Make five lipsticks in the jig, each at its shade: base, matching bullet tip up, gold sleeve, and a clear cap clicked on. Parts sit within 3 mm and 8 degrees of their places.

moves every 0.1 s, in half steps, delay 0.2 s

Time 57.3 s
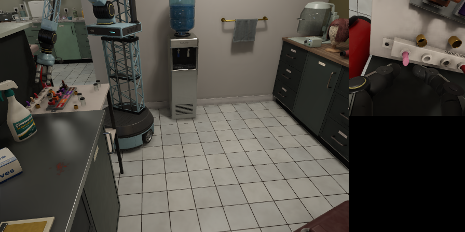C530 R285638615473595483536494407021t500477676i530625657m500521678r470625657e334472676

R500522500t500505500m500495500
R500512500
Rt500505500m500495500
Rt500505500m500495500
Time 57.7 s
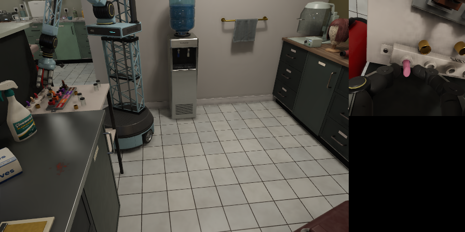C530 R284645615473595483536494407018t500478676i530625657m500520678r470625657e334477672

Rt500505500m500495500
Rt500505498m500493497
R500498500t500515493i500497503m500476488r500497503
R500488500t500525487i500493506m500462477r500493506
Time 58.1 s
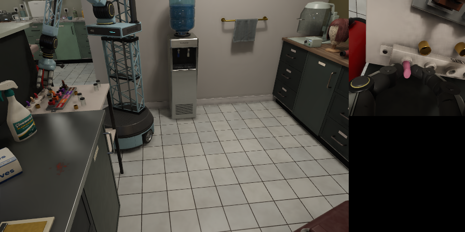C530 R284645615473595483536494407010t500483676i530625657m500516679r470625657e334477672

R504474498t500528485i500490508m500459474r500491508
R519464484i500492507m500458474r500492507
R535464469i500492506m500459475r500492506
R554466449i500492506r500492506
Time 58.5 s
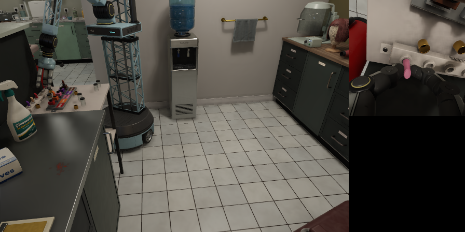C530 R285642614473595483536494407005t500485675i530619662m500514677r470619662e335475673

R567468438i500492505
R574474433i500494504r500495503
R576480431
R576488431i500496502r500499501
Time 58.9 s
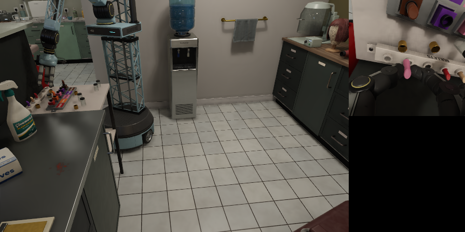C530 R295635605473595483536494407005t500485675i530609669m500514677r470611669e341472674

R572494433r500496502
R561502444
R548512458i500496502r500497502
R530516473i500496502r500496502
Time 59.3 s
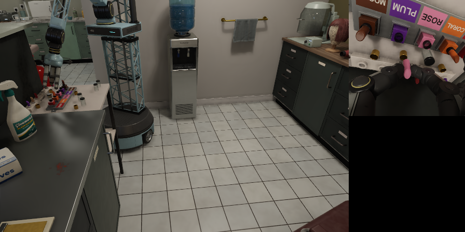C530 R311632591473595484536494407005t500485675i530603673m500514677r470607671e351475671

R513516487
R504510496i500496502r500499501
Rr500498501
Ri500497501r500499500
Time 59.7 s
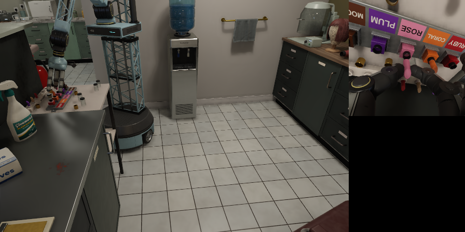C530 R318635584473595484536494407005t500485675i530600674m500514677r470601674e355480667

Rr500502498
Ri500498500r500501499
R498502500498500498500i500498500r500497501
R498506500497500494500
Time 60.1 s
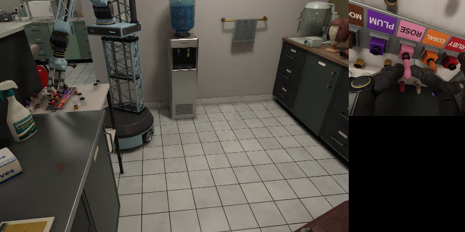C530 R318635584473595483536494407005t500485675i530596676m500514677r470600674e355480667

R496508500
R496508500r500496502
R502508500
R502508500
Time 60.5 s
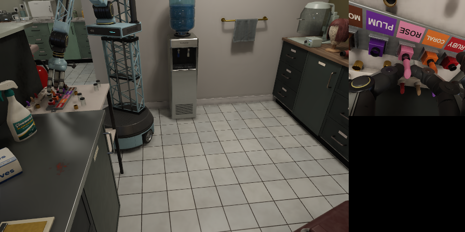C530 R317637584476595482535492407005t500485675i530594676m500514677r470598675e353480667

R500506500
R498506502
R500510502
R500516500
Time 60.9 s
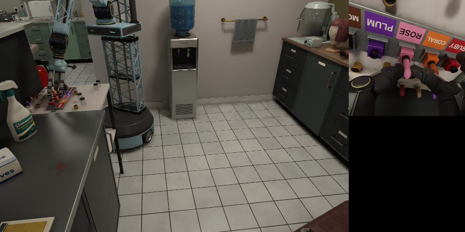C530 R318638584476595482535492407005t500485675i530594676m500514677r470595676e353482666

R500520500
R500522500
R500522500
R500528500500500500500
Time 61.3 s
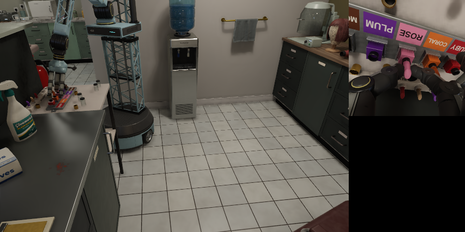C530 R318640584476595482535492407005t500485675i530594676m500514677r470595676e353483666

R500528500
hold
hold
R500518500t500514494m500477490
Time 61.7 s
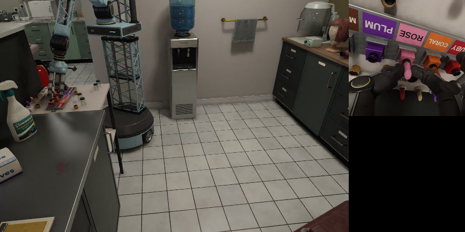C530 R317641584476595481535491407005t500486674i530594676m500514676r470595676e353484665

R500510500t500500501m500499500
R500506500t500499500m500500501
R500502500m500500499
R500498500t500500499m500499499
R500494500t500499499i500502499m500500499r500502499
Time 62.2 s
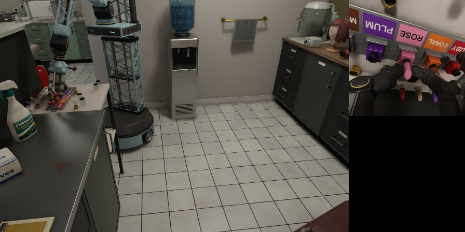C530 R318641584476595482535491407009t500484675i530594676m500516678r470595676e353483665

R500494500t500495500i500506498m500504500r500505497
R498492500t500490501i500518491m500508500r500517491
R498480500t500490502i500518490m500509501r500519489
R498466500t500494501i500516490m500505501r500518488
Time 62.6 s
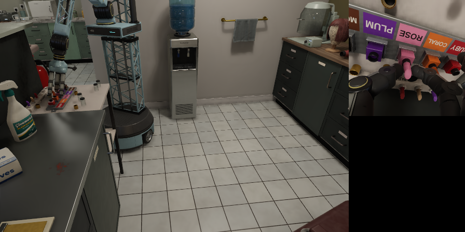C530 R318640584476595482536492407016t500480674i530601673m500519677r470600674e353483666

R492460499500498500500i500515489r500512491
R479464494500492500500t500501500i500513490m500499500r500511491
R452478484500482502500t500504500m500495500
R426492478502472502500t500506498i500502499m500490497r500503498
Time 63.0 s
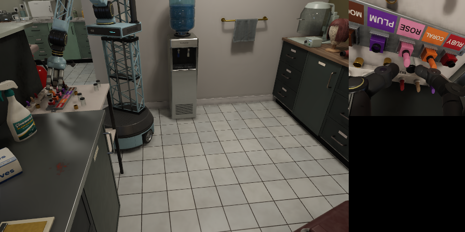C530 R316633584476595482537491407027t500474676i530619662m500524678r470618662e352479668

R411508474502468502500t500500501i500501499m500499500r500502498
R407516472500466502500t500500501m500499500
R419520475500468500500t500509497i500499501m500487495r500497502
R434520480500474500500t500501500i500502498m500501501r500501499
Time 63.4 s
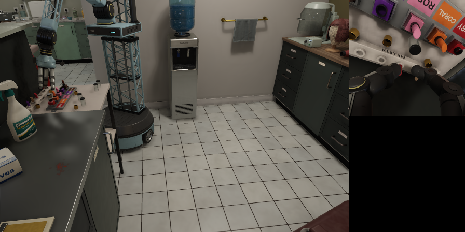C530 R301632579478595478555493417018t500477675i530623659m500519677r470623658e338479670

R455520488500484500500t500505499i500502498m500496499r500501500
R477516492498490500500t500497501i500503497m500507503r500502498
R494510497t500498501r500501499
Ri500504496
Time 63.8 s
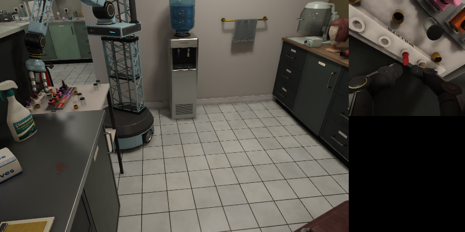C530 R289637575482595475568494427012t500481675i530622660m500516676r470624657e319487670

Rm500502501
hold
R500502500i500504496
R498512500
R498526498
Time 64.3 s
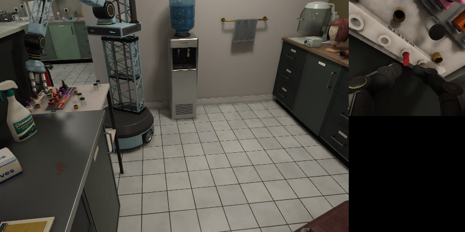C530 R288637575482595474569493428017t500479676i530622660m500519678r470624657e319487670

R500534498
R500534500t500501500i500503497m500498500
R500522500t500504500m500495500
R500512500m500495500
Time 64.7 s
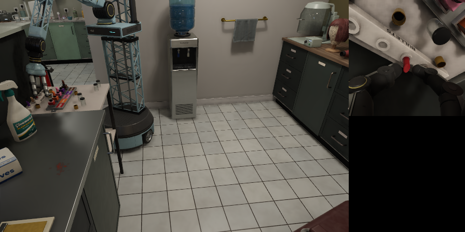C530 R288643574482595475569493427017t500479676i530622660m500519678r470624657e319490668

Rt500504500m500495500
Rt500504500m500495500
Rt500504498i500503497m500491496r500499501
Rt500514494i500499500m500477489r500495504
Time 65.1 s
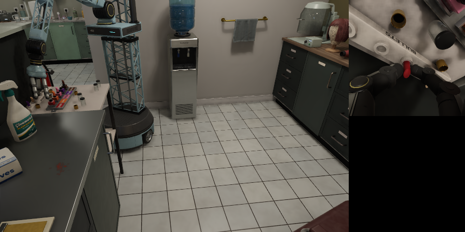C530 R288645574482595474569493428010t500482676i530621660m500515679r470624657e319492667

Rt500522489i500496503m500465480r500493506
R502486500t500525487i500494505m500463477r500492506
R506472497t500526487i500495504m500462477r500492506
R525464486i500496503m500461476r500492506
